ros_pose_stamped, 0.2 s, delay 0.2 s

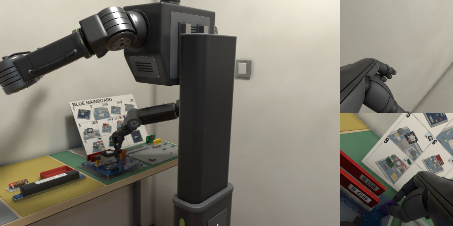R 496 -129 853, 8 1 -100, 100 -2 8, 0, tips 13 32 104, 13 48 106, 5 38 53, -8 36 47, -18 35 43. L 582 73 1306, -12 -98 17, -96 7 -27, 81, tips 13 10 103, 18 -89 104, 3 -89 105, -11 -90 102, -24 -88 86. Base. Camera -622 763 1330, 64 -74 -21, -75 -66 2
right_pose: {position: {x: 0.4958, y: -0.1293, z: 0.8526}, orientation: {x: 0.714, y: 0.699, z: 0.031, w: 0.023}}
right_gripper: {position: 0.0000}
right_thumb: {thumb_x: 0.0127, thumb_y: 0.0323, thumb_z: 0.1041}
right_index: {index_x: 0.0133, index_y: 0.0479, index_z: 0.1057}
right_middle: {middle_x: 0.0054, middle_y: 0.0380, middle_z: 0.0526}
right_ring: {ring_x: -0.0083, ring_y: 0.0358, ring_z: 0.0472}
right_little: {little_x: -0.0182, little_y: 0.0350, little_z: 0.0428}
left_pose: {position: {x: 0.5823, y: 0.0733, z: 1.3061}, orientation: {x: 0.354, y: -0.536, z: 0.583, w: 0.497}}
left_gripper: {position: 0.0806}
left_thumb: {thumb_x: 0.0127, thumb_y: 0.0103, thumb_z: 0.1033}
left_index: {index_x: 0.0178, index_y: -0.0890, index_z: 0.1043}
left_middle: {middle_x: 0.0033, middle_y: -0.0895, middle_z: 0.1053}
left_ring: {ring_x: -0.0106, ring_y: -0.0901, ring_z: 0.1021}
left_little: {little_x: -0.0236, little_y: -0.0879, little_z: 0.0857}
base: {forward: 0.0000, left: 0.0000, turn_left: 0.000}

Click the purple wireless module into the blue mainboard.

right_pose: {position: {x: 0.4961, y: -0.1292, z: 0.8518}, orientation: {x: 0.714, y: 0.699, z: 0.030, w: 0.023}}
right_gripper: {position: 0.0046}
right_thumb: {thumb_x: 0.0125, thumb_y: 0.0279, thumb_z: 0.1043}
right_index: {index_x: 0.0123, index_y: 0.0518, index_z: 0.1057}
right_ring: {ring_x: -0.0084, ring_y: 0.0360, ring_z: 0.0472}
right_little: {little_x: -0.0179, little_y: 0.0350, little_z: 0.0427}
left_pose: {position: {x: 0.5828, y: 0.0732, z: 1.3059}, orientation: {x: 0.354, y: -0.536, z: 0.583, w: 0.497}}
